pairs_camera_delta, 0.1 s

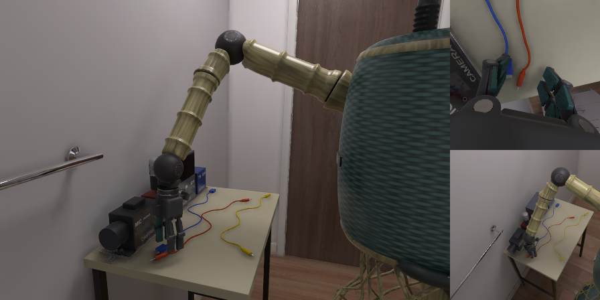R -171 279 841, -2 98 18, 62 16 -77, 64. Base. Camera 495, 0 -98 -20

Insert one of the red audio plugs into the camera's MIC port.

position x=+1 y=+0 z=+1 rotation rx=+0.0 ry=+0.2 rz=+0.0 | base forward=+0 left=+0 turn_left=+0.0
